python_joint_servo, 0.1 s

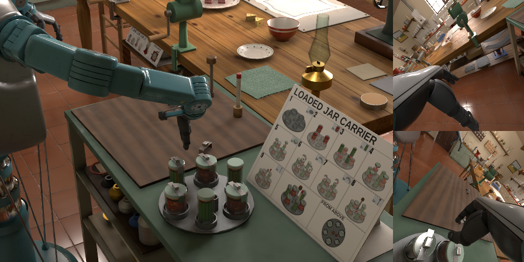R joints 47 102 -66 94 140 -54 -86, 343 -505 136, -1 0 -100, 55 84 0, 15, tips 15 25 124, 15 68 125, 6 43 72. L joints 15 15 11 132 11 -105 10, 435 333 137, 0 0 -100, -97 -23 0, 96, tips 15 12 123, 21 -106 124, 4 -106 125. Torso joints 299. Base. Camera -605 -1576 1036, 58 63 -52, 73 -68 -1
right.servo_j([0.828, 1.774, -1.161, 1.645, 2.442, -0.941, -1.507])
right.gripper.move(0.015)
right.move_thumb(0.015, 0.025, 0.124)
right.move_index(0.015, 0.068, 0.125)
right.move_middle(0.006, 0.043, 0.072)
left.servo_j([0.261, 0.260, 0.199, 2.307, 0.191, -1.824, 0.183])
left.gripper.move(0.096)
left.move_thumb(0.015, 0.012, 0.123)
left.move_index(0.021, -0.106, 0.124)
left.move_middle(0.004, -0.106, 0.125)
torso.move(0.299)
base.move(0.000, 0.000, 0.000)

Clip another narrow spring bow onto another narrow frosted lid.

right.servo_j([0.794, 1.725, -1.115, 1.691, 2.337, -0.777, -1.255])
right.move_thumb(0.016, 0.025, 0.124)
right.move_middle(0.006, 0.043, 0.074)
